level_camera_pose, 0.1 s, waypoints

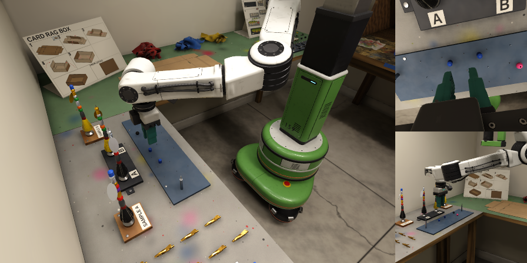R -154 515 570, 0 100 0, -54 0 84, 25. Base. Camera 1447, 0 65 76, 100 0 0
R461629392500600500446500584025 B500500500

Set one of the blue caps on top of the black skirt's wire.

R468644388500600500446500584025 B501500500
